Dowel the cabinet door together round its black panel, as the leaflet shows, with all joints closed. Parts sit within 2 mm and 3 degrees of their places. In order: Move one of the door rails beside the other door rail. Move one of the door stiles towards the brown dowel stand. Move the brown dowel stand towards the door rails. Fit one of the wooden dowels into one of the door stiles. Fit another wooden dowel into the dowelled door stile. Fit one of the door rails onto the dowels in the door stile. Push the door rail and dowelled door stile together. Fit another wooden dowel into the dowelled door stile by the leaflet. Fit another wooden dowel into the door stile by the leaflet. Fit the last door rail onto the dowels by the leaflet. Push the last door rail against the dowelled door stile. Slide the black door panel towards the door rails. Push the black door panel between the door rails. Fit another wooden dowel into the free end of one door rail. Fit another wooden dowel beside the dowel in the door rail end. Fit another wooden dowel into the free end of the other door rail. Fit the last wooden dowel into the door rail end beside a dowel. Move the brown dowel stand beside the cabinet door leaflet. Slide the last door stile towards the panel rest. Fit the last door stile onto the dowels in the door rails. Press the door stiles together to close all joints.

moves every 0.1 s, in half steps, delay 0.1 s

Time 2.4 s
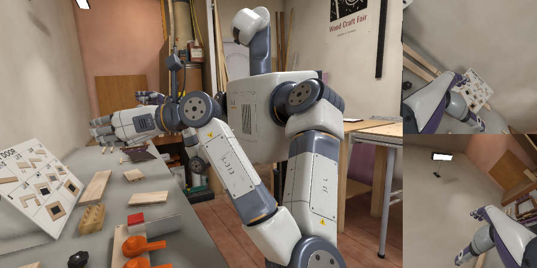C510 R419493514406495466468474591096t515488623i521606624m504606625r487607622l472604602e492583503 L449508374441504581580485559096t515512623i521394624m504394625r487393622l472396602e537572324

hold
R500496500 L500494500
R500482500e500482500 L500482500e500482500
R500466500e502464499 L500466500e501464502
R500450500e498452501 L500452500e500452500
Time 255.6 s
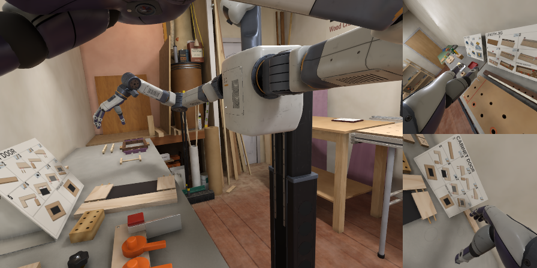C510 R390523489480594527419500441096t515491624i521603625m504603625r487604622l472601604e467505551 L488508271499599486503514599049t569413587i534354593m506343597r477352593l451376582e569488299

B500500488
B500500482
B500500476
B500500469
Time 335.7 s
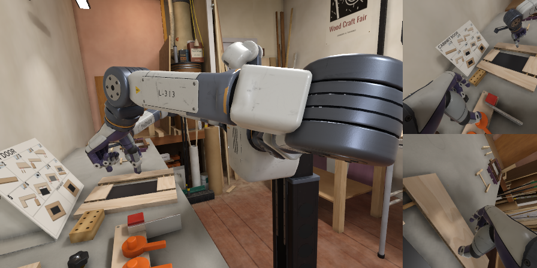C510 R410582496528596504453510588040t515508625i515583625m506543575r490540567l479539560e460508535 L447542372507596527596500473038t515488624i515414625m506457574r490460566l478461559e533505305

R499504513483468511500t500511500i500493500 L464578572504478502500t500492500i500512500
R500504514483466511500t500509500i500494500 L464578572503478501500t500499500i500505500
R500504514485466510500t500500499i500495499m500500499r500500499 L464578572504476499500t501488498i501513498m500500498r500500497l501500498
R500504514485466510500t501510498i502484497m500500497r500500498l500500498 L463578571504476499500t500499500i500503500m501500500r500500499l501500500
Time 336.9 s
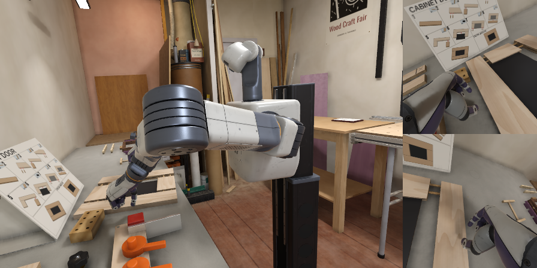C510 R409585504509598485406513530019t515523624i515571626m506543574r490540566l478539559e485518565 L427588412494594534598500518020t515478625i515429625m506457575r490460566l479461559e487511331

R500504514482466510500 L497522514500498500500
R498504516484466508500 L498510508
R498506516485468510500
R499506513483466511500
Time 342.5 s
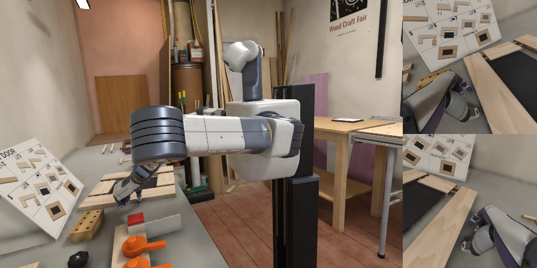C510 R407592520509589455402500481025t516518625i515574625m507543574r490540566l478539560e501528574 L425591425492591540598500519026t516483625i515426626m506456574r490460566l479461560e481517338

R500502507464500493500
R499502506467500494500
R498500501478500496500
hold
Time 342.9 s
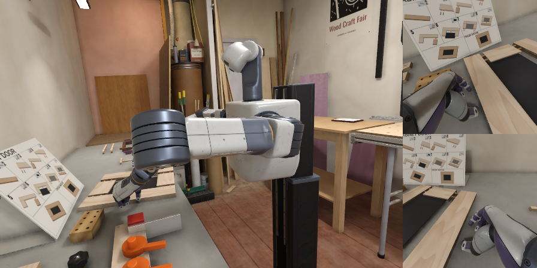C510 R407592521513576436402500481025t516519625i515574625m507543574r490540566l478539560e500530574 L425590426492591542598500519025t516481625i515426626m506456574r490460566l479461560e481517337

hold
hold
hold
hold
hold
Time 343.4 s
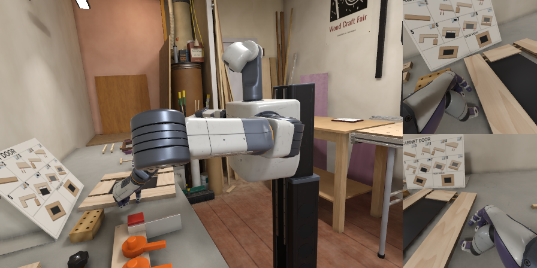C510 R407591521513575435402500481025t516519625i515574625m507543574r490540566l478539560e500531574 L425590426492591542598500519025t515481625i515426626m506456574r490460566l479461560e481517337

L503500501
hold
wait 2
R495498496500502500500 L490500499
R487498492 L479500502500502500500
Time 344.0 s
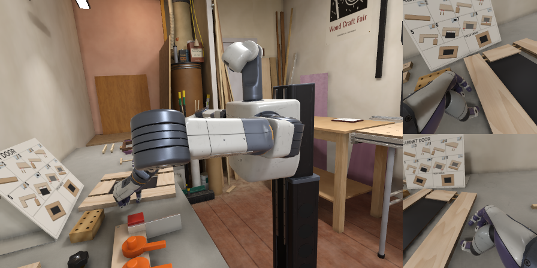C510 R407591521513575435402500481025t516519625i515574625m507543574r490540566l478539560e500530574 L425590426492591542598500519025t515481625i515426626m506456574r490460566l479461560e481517338

R484500487500502500500 L476500504
R485500488 L476502504501502502500e493496512
R490500492498502501500 L481502503e496496508
R495500496498502501500 L484500501
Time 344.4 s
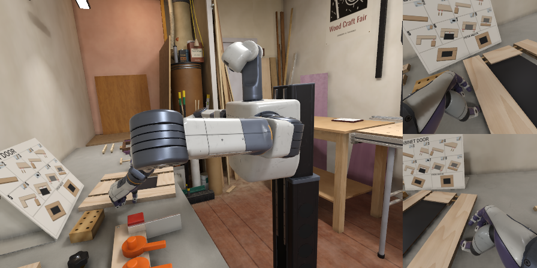C510 R404591518512574434402500482025t516519625i515574625m507543574r490540566l478539560e497531573 L420591426492590542598500517025t515481625i515426626m506456574r490460566l479461560e479516339

R499500498
R499500498
R499500496 L499500506
R502500492 L498500511
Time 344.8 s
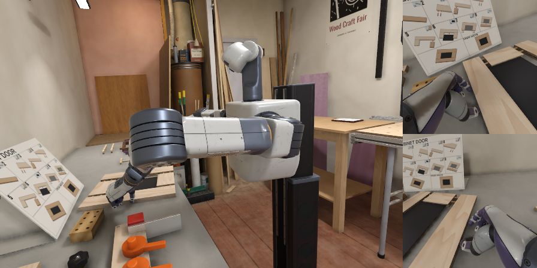C510 R404591518511574434401500483025t516519625i515574625m507543574r490540566l478539560e497531573 L419591427492590542598500517025t515481625i515426626m506456574r490460566l479461560e479517340

R503500486e497492499 L497500514
R503502483 L497500517500502500500i500499500
R503502479t502500500 L496500522t502499499
R505502475i501500501 L496500527
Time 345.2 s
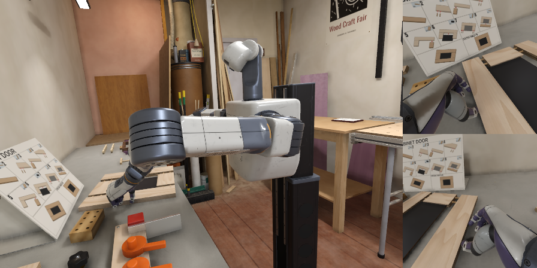C510 R404591517510575434401499484025t512519624i514574625m507543574r490540566l478539560e497530573 L419591428492591541598500518025t512482625i514427625m506456574r490460566l479461560e478516342

R505498475499498498500t505500500 Lt504498499
R504492473499496498500t506500500i502500501 L500500524t505498500i502498500
R503478472500494500500 L501500523506506501500t506498501
R504464471502494499500t507499500 L502500521t507499501i502499501
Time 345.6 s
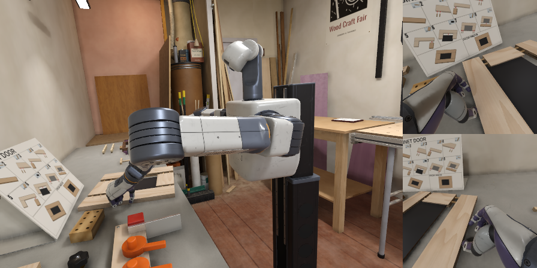C510 R404590517509576435401500486024t511520624i514575625m507543574r490540566l478539560e498529573 L418591428492591540598500519025t511481623i514425625m506456574r490460566l479461560e478517342

R505452468503494501500t508499501i503498501 L503500519508506502500t505498500i502503500
R508446466503494501500t509499501 L502500518508506502500t504494499i502508499m500500498r500500498l500500498
R509438463506494501500t510499501 L502500518510506501500t504493499i502509499m500500497r500500497l501500497
R508432458506494501500i504497500 L504500517510506501500m500500497r500500497
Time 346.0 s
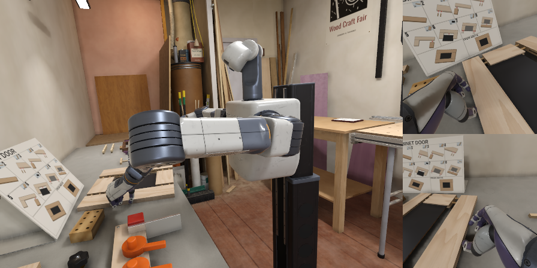C510 R404581516509578438401500486024t511520624i514576626m507543574r490540566l478539560e500527574 L418591428491590543598500519023t511479623i514425625m506456573r490460565l478461559e478518341

R508424454508494502500t511498500 L506500516511506502500t504496500i502507500m500500497r500500497l501499497
R510420450508494502500t512498501 L506500516511506502500t504498500i502506500m500500497r500500497
R512414443510494501500t512499500e490472492 L506502513511506502500t504500501i502504500m500500497l500500498
R514416438510494501500t513499500i505498500 L505502511511508502500t504501501r500499499l500500499
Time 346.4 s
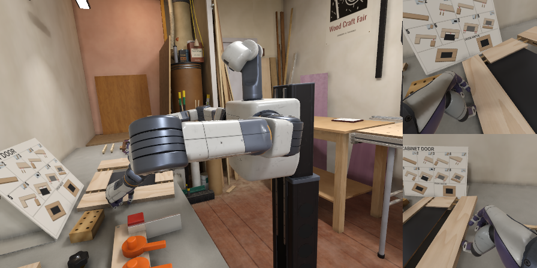C510 R404564512508584446401500485025t512519624i514574625m507543574r490540566l478539560e501524574 L418591427490587547598500520020t511476623i514426625m507456569r490460561l479460555e480521338

R513412431511496502500 L506500508514506503500t505502501i502503500m499500500
R514416428513496501500t513500500 L504500507514506503500i501502500m500500502r500499501l500500501
R515418422514496500500t508501500i502499500 L504500507514506503500t504503501r500500502l500500502
R517424418514496500500t503505500i501495500m500500499r500500499l501501499 L504502507511506502500m500500503r500500503
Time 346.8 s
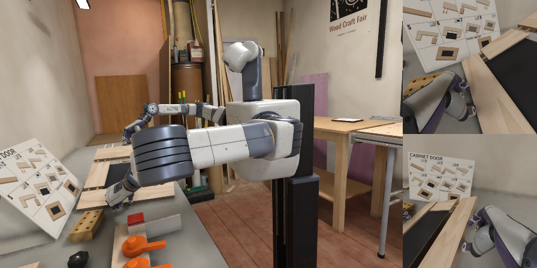C510 R406547503507588453401499485026t514518624i516574625m507543574r490540566l478539560e496516571 L418592426490584553598500519020t511476624i514425625m506456569r490459561l479460555e482524334

R518428416513496501500t502510499i501491499m500500497r500500497l501500497e465446470 L505502504511504502500i501502500l500501502
R518432413513498501500t503513498i502487498e464440464 L504502502511504505500t503504501
R517438411514498500500t504512499i503487498m500500497r500500497l501500497e465434459 L504502502511504505500t502505501i501501500m500500502r500500501
R519446410514496500500t503506500i502492499m500500497r500500497l501501497 L503502498509502503500t502507501i501499500m500500502r500500502l500500502
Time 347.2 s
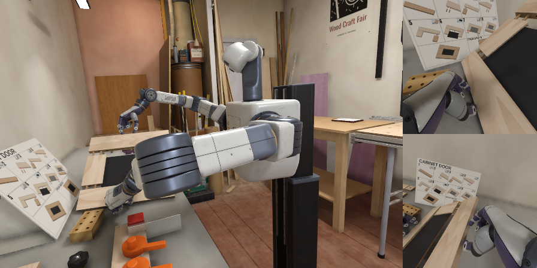C510 R408531490505592462401499485017t513525623i514571625m507543571r490540563l479539557e490505565 L419592425489580559598500518020t513475624i514425625m506456571r490459564l478461557e485528330

R518454413514496500500t502500501i501496500m500500497r500500497 L505502497508502502500t502508501i501498500m500500502e508512490
R517462418512498499500t502497501i501499500m500500497r500500497l500500498 L504502495507502503500t502508501m500500502
R515470422512498499500t502495501i501500500m500501498r500501498l499501499 L504502495t502509501i501498500
R516476427511498498500t502494501i501501500m500501500r499502500 L504502495503500501500t503508500
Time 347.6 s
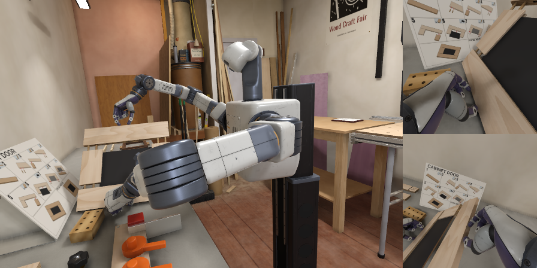C510 R410519476503595471401498484013t513528623i514570624m507543567r491540560l479540554e484493555 L419592424489577563599500517024t514479624i514423625m506457574r490459565l478461559e487530328

R515482432509498499500i501502501m500500502r499501501l500500501 L502502496t502508500i501499500r500501501
R513488441509498499500t502493502m500500503r500500503l501499502 L499502496i501500500
R511494452507498500500m500500503l501499503 L499500496
R508498458506498498500i501502501r500500502e492476470 Lt501500500i500501500
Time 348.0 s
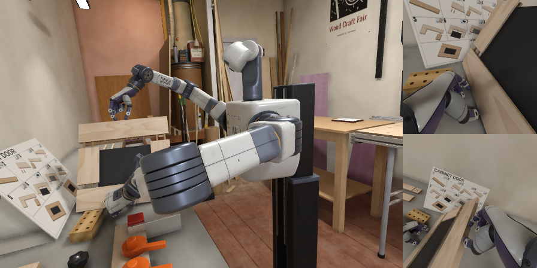C510 R413513465502597477401499484015t513527623i515571625m507544569r490541561l479540555e480486547 L420592423489576563599500517032t515487624i515422625m506457574r490460566l478461559e487530327

R506504469t502493501m500500502r500500502l500500502e496482476 Lt501492500i500505500m500500499r500500499
R504508478 Lt501486499i501511499m500500497r500500497l501500497
Rm500500502l500500501 Lt501482498i501514498
Rr500500501 Lt500502500i499496500m500500501r500500501l500500501
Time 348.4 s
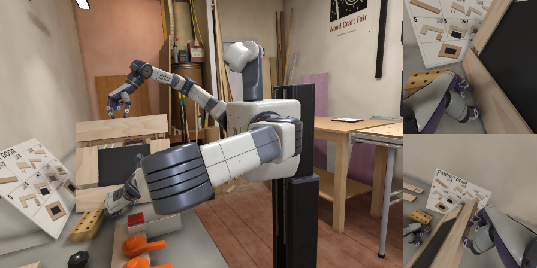C510 R414511460502598478401499483018t514525623i515572625m507544571r490541564l479539558e480483544 L420592423489576564599500517020t515478624i516430625m506457572r491460564l479461558e487530327

Lt500509501l500500502
Rl500500501 Lt501513501i499488501
Lt501509501i500495501l500500501
L499502498i500499500
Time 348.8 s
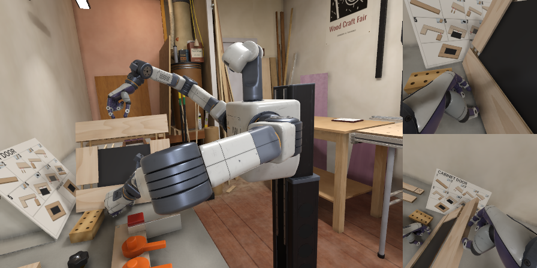C510 R413511460502598478401499483018t514525623i515572625m507544572r490541564l479539558e480483544 L420592423489576563599500517030t514484624i515422625m506457574r491460566l479461559e487530327

hold
Lt501501500
Lt501500500
hold
Lt501499500
hold
Lt502498500
Lt502497500
hold
L496502498
Lt502496499
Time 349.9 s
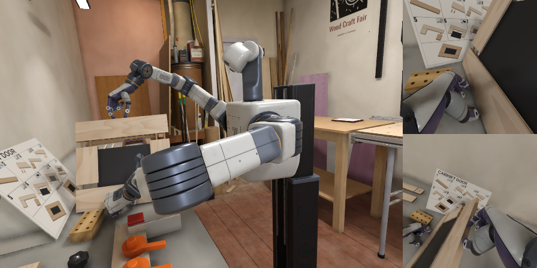C510 R414511460502598478401499483019t514524623i515572625m507544573r490541565l478539559e480483544 L420592423489576563599500517031t515486625i515422625m506457574r491460566l479461560e488530327

R500514493
L499502498t501496499
hold
Lt501498500
L500490493t501503501i500497500
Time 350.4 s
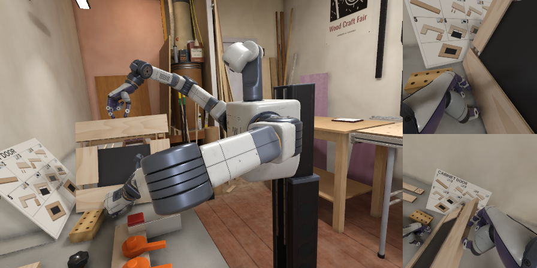C510 R414511460502598478401499483019t514524623i515572625m507544572r490541565l478539559e480483544 L420592422489576563599500517027t515482624i515422625m506457574r491460566l479461560e488530327

L502470482t501504501e510468491
L502448482503500501500t500504501e514452488
L500432493506500501500
L496418515511502502500t499501500
